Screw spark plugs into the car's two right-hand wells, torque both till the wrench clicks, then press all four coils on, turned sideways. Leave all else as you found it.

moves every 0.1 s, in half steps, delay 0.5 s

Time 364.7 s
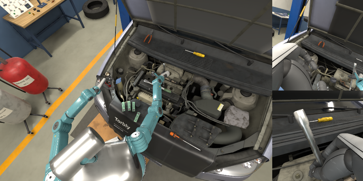C562 R562766447496564577596482520000t513538625i518547624m506545564e528737334 L451709382588546514512507401017t518476607i517430608m507457574e365714300

R440498425519494486500
R418498449514490480500e487546437
R406498484506488476500e477530477
R403500516497490476500e471518515
R413500549487490479500
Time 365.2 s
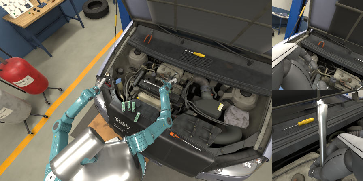C562 R574765429495549587599489512000t514538625i518547624m506545563e545746312 L451709382588546514512506401017t518476607i517430608m507457574e365714300

R433502575480492486500t503504500i499503501m500500501
R466502591476496491500t504512497i502492497m500500503
R498502598475500498500t504513496i502490496m500500501
R534498590475504508500t503514495i502487495
R563498575479510513500m500500499
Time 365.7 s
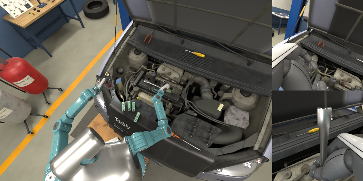C562 R553765419496542591594471518000t512539625i518547624m506545563e542756300 L451709381588546514512507401017t518476607i517430608m507457574e365714300

R586498547486514517500m500500499
R598500515494516521500
R600502481504516520500i497490496
R591502449513514518500e558510457
R566504426519510515500e572542418
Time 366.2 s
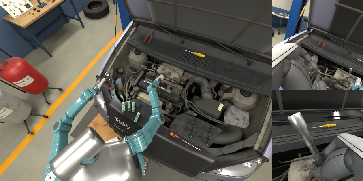C562 R547766442496559580592470526000t513540625i520548625m506545564e531748324 L451709382588546514513507401017t518476607i517430608m507457574e365714300

R534502414522504510500e559564398
R506502410524500500500e539572389
R476500409525496492500t501515495e519570388
R449500420521492487500
R422498441515490481500
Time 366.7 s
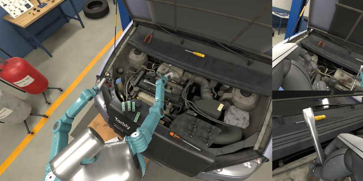C562 R570766443497560580598487514000t514540625i520547624m506545563e533738330 L451709382588546514512506401017t518476607i517430608m507457574e365714300

R408498474509490476500
R402498509497490476500i500491496e469522504
R419500526494492481500t503513496i500493497e480504523
R459500517496496490500t503511497e490500516
Rt504512497i500492497e495500504
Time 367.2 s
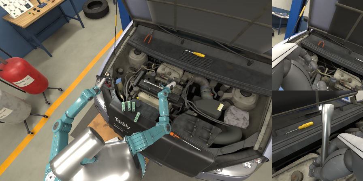C562 R568765421495543590598484513000t513539625i519547624m506545562e542755303 L451709382588546514512507401017t518476607i517430608m507457574e365714300

R500500500500498500500t504513496i500491496
Rt505514495i501491496
hold
Rt505514496
hold
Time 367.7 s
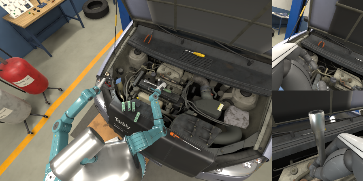C562 R548765421496543590593468519000t511539625i519546624m506545563e535761301 L451710382588546514512506401017t518476607i517430608m507457574e365714300

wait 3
Rt504508497i500494497
hold
Rt503507497m500500501
Rt503505498i500495498
Ri501496498m500500502e524482503
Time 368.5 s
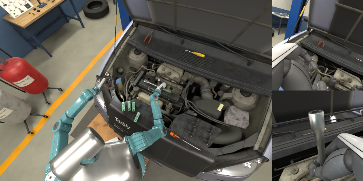C562 R548765421495543590593468520000t512541625i519547624m506545563e535761301 L451709382588546514512506401017t518476607i517430608m507457574e365714300

Rm500499502e545466506
Rt502505498m500499502e549460508
Rt502506498e545458509
Rt502505498e535464509
hold
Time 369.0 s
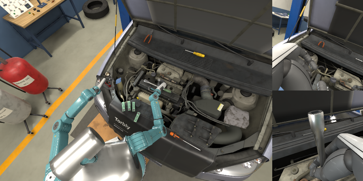C562 R548765421495543590593468520000t512540624i519548624m506545564e535761301 L451709382588546514512507401017t518476607i517430608m507457574e365714300

hold
Ri500497499
Rt502504499
Rt501504499
R489500521495498497500
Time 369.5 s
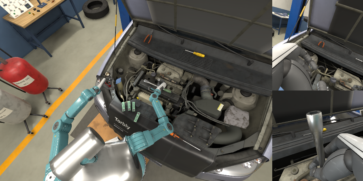C562 R548765421496543590593468520000t512540624i520548624m506544565e546752303 L451709382588546514512507401017t518476607i517430608m507457574e365714300

R469500556485496492500m500500501
R472500586476498494500i500497499
R495500597473500500500t501505498i500496498
R529500591476504505500t502504498i500497498
R560498578481510511500
R583498549486514517500t501503499i499499500
R597498519493516519500i500499500
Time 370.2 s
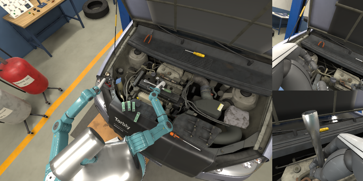C562 R546765426496548588591466523000t512540624i520548624m506544566e543751308 L451709381588546514512507401017t518476607i517430608m507457574e365714300

R599500485503516519500t501502499m500500501
R591502452511514519500t502507498i501494497e558504460
R570502428517510514500t502511497i500490496m500500499
R539500418521506508500m500501498
R509500413523502502500t502511497m500500497
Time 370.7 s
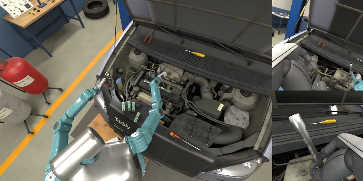C562 R555766447496563577595477523000t513540623i520549624m506544566e530739331 L451709382588546514513507401017t518476607i517430608m507457574e365714300

R477500413524496495500i498491496m500501497
R451498420522492489500
R426498440515490481500t501511497i497490496e503540428
R410500467509490476500t502511497e487534464
R402500503500490476500t503511497e474524504
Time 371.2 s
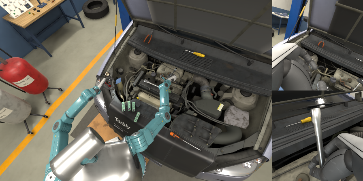C562 R574766435496554584599490512000t514541623i522547624m506544566e543741320 L451709382588546514512507401017t518476607i517430608m507457574e365714300

R407500536492490478500t505511497i499489495e468512539
R425500566484492482500e461496571
R450502586478494490500i501493497
R486500597475498498500t506512497i502490496
R519500595474502504500t506513496
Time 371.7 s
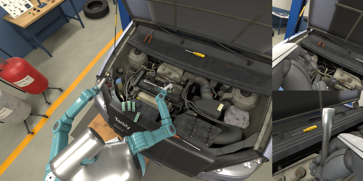C562 R560765418495541591596476515000t512542624i520548625m506545563e549751299 L451709381588546514512507401017t518476607i517430608m507457574e365714300

R553498581478508508500
R563500559484510512500
R542500530491506511500
hold
hold
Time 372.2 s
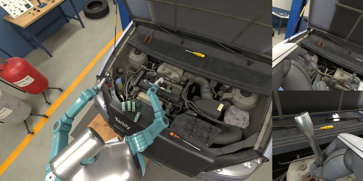C562 R544766435496554584591468525000t510541624i518548625m506545563e537749317 L451709382588546514512507401017t518476607i517430608m507457574e365714300

R503500500t506512496i501491496
R503500500t505510497i500493497
hold
R508500501500502500500t506513496i501493497
R533500501500506506500t506515496i502492497
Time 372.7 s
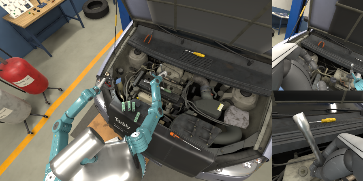C562 R554766448496564577595478524000t510541624i518547624m506545562e529739332 L451709382588546514512507401017t518476607i517430608m507457574e365714300

R552500499501508510500
R565500489502510511500t505515495
R555502484504508510500i500491496
R532502488504504507500t504513496
R512500495
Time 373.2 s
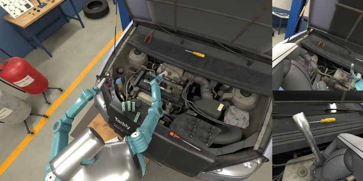C562 R555766448496564577595478523000t510539625i518546624m506545562e528739332 L451709382588546514512507401017t518476607i517430608m507457574e365714300

R503500500500500500500
R500500500
hold
R505500493501502502500
R523500477507504505500
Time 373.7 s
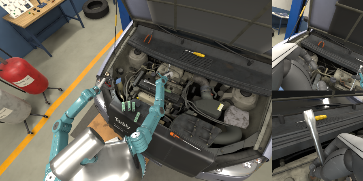C562 R567766446496562578598486516000t512541624i519547625m506545562e531736333 L451709382588546514512507401017t518476607i517430608m507457574e365714300

R537502460511504506500e547520454
R536502447514504507500e558526436
R525500449512502505500
R511500470507500502500
hold
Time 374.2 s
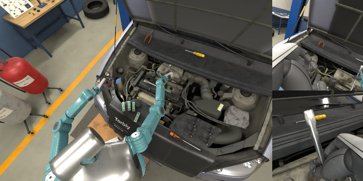C562 R568766445496562579598486515000t512541625i519547624m506545562e532736332 L451709382588546514512506401017t518476607i517430608m507457574e365714300

hold
hold
R498500473507500499500t501514495
R494500447513498497500
R486500435514496495500
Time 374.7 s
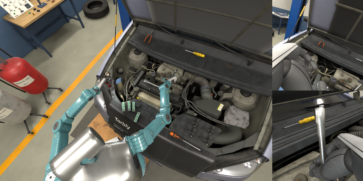C562 R575765435496554584599490511000t513540625i519547624m506545561e543741320 L451709382588546514512506401017t518476607i517430608m507457574e365714300

R478500445513496494500
R482498465509498495500
hold
hold
hold
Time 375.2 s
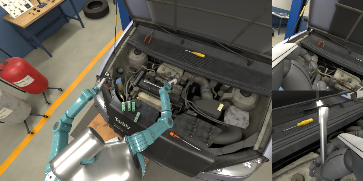C562 R574765428496548587599489511000t513540625i519547624m506545561e546744313 L451709382588546514512507401017t518476607i517430608m507457574e365714300

R478498484503496492500
R457498472507494486500e499520466
R442500471505494485500e495522467
R443500483504494486500e489518481
R462500493
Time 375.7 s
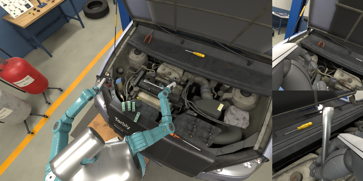C562 R571765422496543590598486511000t512540625i519547624m506545562e548749304 L451709382588546514512506401017t518476607i517430608m507457574e365714300

R485498498500498497500
Rt504512496
hold
R496500501499498498500
R474500507498496491500
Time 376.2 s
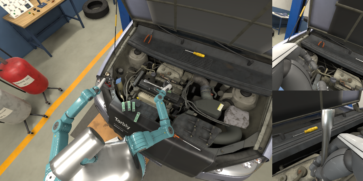C562 R559765417496540592596476515000t510541624i519547624m506545562e546753298 L451709382588546514512507401017t518476607i517430608m507457574e365714300

R452500515497496487500
R443500526494494487500
R450500533491494489500t505512496
R470500524492496494500t505508498i500493497
Rt506506499i500494498
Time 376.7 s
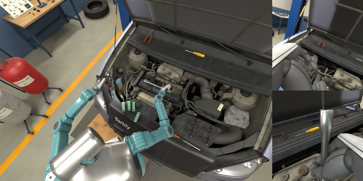C562 R558765418495540591595474516000t510542624i519547624m506545562e546754298 L451709382588546514512506401017t518476607i517430608m507457574e365714300

R498500501t506507498i500493497m500500501
Rt505509497i500491496
Rt505511497
Rt506513496i501492497
R497500505t507515496
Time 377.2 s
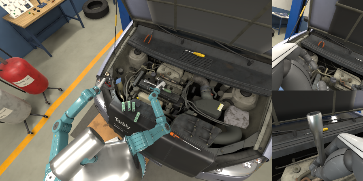C562 R547765423496546589592467521000t510542624i519547624m506545562e541755304 L451709382588546514512506401017t518476607i517430608m507457574e365714300

R487500525495498497500e494490527
R478502548488498495500e483484550
R476502566483498496500t507513496i502491496m501499501e471480568
R469506577483496499500e461480571
R494506508499500498500e500502497 B500500500
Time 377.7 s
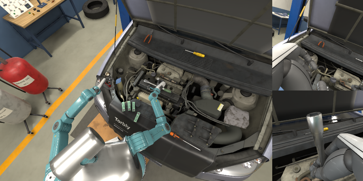C562 R547765423495546589592467522000t509540624i518545623m506545562e541755304 L451709381588546514512507401017t518476607i517430608m507457574e365714300

R486508499502500499500e501508489
Re487506509
R491500514
R485502513
hold
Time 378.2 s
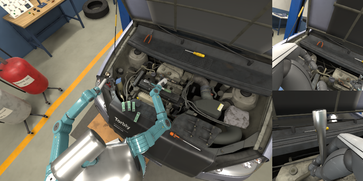C562 R552763428497554584592468524000t511542624i521545624m506547561e541750312 L453709380588546514512507401017t518476607i517430608m507457574e366714300

R487502509
R488502508
R490502506t504510496i499492496
R491502505
R494502505
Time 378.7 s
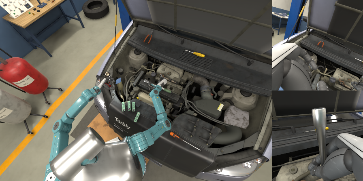C562 R551764427498553585591467523000t511543624i521545624m507547561e542751310 L452709381588546514512507401017t518476607i517430608m507457574e365714300

R495502504t503508497i498495497
R497502503
R498502501500500500500t502507497
R498502501
R500502503501502502500i498496498
R504504505501502504500
R511506509504504510500
R519504515509506516500t502506498
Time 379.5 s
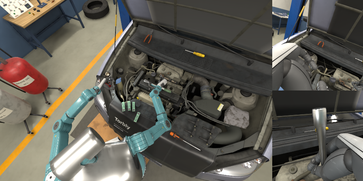C562 R551764427498553585591466523000t512545623i523544623m507547561e542751309 L452709381588546514512507401017t518476607i517430608m507457574e365714300

R524500519513508524500
R526492517514512528500t502502499i497498499e488500516
R523486514515514529500e486498517
R522482516517514528500t503503500i497497499m500500501
R519482513514512525500t504502500i498497499
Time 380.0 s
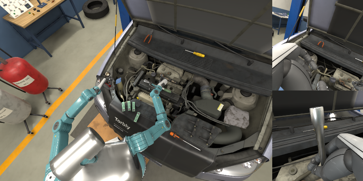C562 R552765428497551586593471521000t512546622i523544623m507546562e542751310 L452709381588546514512507401017t518476607i517430608m507457574e365714300

R514490509510508518500i498498499m500499502
R510494505506504510500t505503500i499497499m500499503
R504496502t507506499i499495498m500499502
hold
Rm499500500
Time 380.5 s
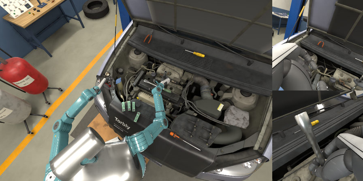C562 R558761433495538592599493508000t510545622i520545623m507545563e538752314 L452709381588546514512507401017t518476607i517430608m507457574e365714300

Rt508508498i501493497m500500499
Rt508509498i501492497
Rt506506499i501496498
Rt502502500i500499500
Rt500500499i500501500m500500501
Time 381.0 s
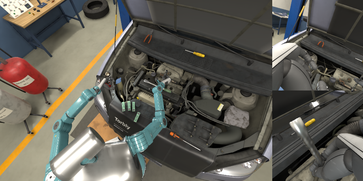C562 R560760434495534594600500505000t508543623i518545624m507544564e536752316 L452709381588546514512506401017t518476607i517430608m507457574e366714300

Rt501499500i500502501
Rt501498500
Rt501497500i499503501
Rt503493501i498508501m499500502
Rt507486501i497518500m499499506
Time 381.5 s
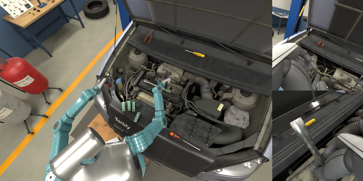C562 R560760434495534594600500505000t507543623i518545624m507545563e536752316 L452709381588546514512507401017t518476607i517430608m507457574e366714300

Rt507482501i497523501m500500507
Rt505482500i499522499m500500504
Rt502485500i499516500m500500503
Rt501493500i500509500m500500504
Rm500500504
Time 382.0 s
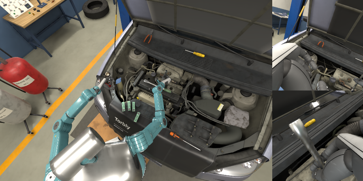C562 R560760434495534594600500505000t508538623i517549625m506544565e536751316 L452709381588546514512507401017t518476607i517430608m507457574e366714300

Rm500500505
Rm500500504
hold
Rm500500501
hold
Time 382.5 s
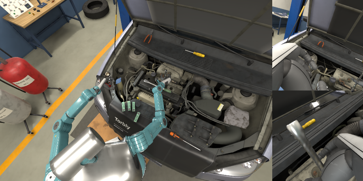C562 R560760434495534594600500505029t514516624i515576625m506544573e536752316 L452709381588546514512507401017t518476607i517430608m507457574e366714300

Rm500499500
R499500498m500499499
R501496492
R501492480
R502486463m500500498
R502482451
R502476445e534504451
R502472445e534500451
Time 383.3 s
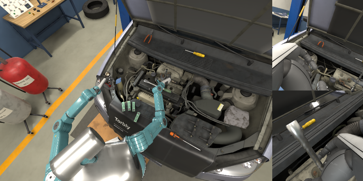C562 R560760433495534594600500505029t514516624i515577625m506543577e536752315 L452709381588546514512507401017t518476607i517430608m507457574e366714300

R504466446e530498455
R503460449e527494461
R503458455e525492468
R501460459e520492472
R502470469e514494480
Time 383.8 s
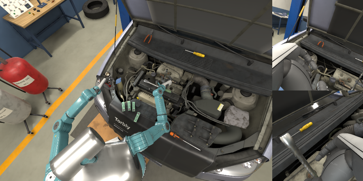C562 R560756423495534594600500505029t514516624i515577625m506543574e542753306 L452709381588546514512507401017t518476607i517430608m507457574e365714300

R501478480e509496486
R501490492e505498496
R500498497
hold
hold
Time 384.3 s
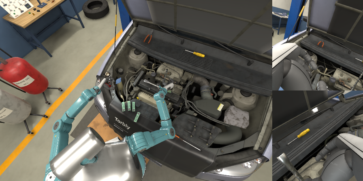C562 R561746411495534594600500505029t514516624i515577625m506543574e549752296 L452709381588546514512506401017t518476607i517430608m507457574e365714300

hold
R494502505497498500500
R479510516489492496500
R457522530476484491500e498490531
R436534540466476485500e493486543
R425538545455466479500e494476553
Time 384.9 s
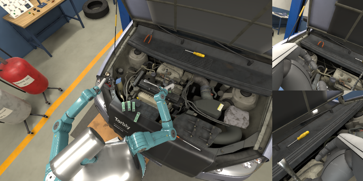C562 R561743408495534594600500505029t514516624i515577625m506543574e550752294 L452709381588546514512507401017t518476607i517430608m507457574e365714300

R419540541448458471500e496466559
R421542532444452467500e499458562
R432540520441450464500
R450532507440448462500
R471524494443450462500e505440546
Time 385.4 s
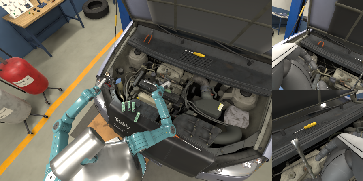C562 R550749414487552584598494519029t514516624i515577625m506543574e550749300 L452709381588546514512507401017t518476607i517430608m507457574e366714300

R490516485447454464500e506442537
R505510482455460470500e507450526
R513506481462468478500e506458519
R514502483471476485500e505468512
R511500488482484492500e504480507
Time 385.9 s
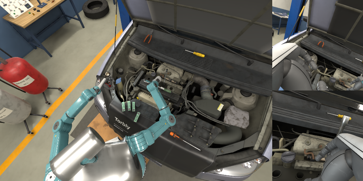C562 R533761418483591539576487564029t514516624i515577625m506543574e549738315 L452709381588546514512507401017t518476607i517430608m507457574e365714300

R505500493492492497500e503490503
hold
hold
hold
hold
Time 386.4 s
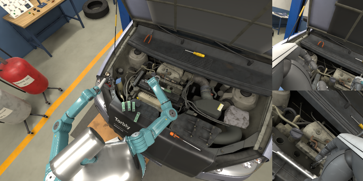C562 R535763412499600502551499586029t514516624i515577625m506543574e551726322 L452709381588546514512507401017t518476607i517430608m507457574e366714300

Rt501496501i501506501m500501506
Rt500487502i502515502m499506526
Rt500478500i505522500m498530545
Rt500477498i502520498m500555542
Ri502511497m501550523
Rm499530505
Rm499516499
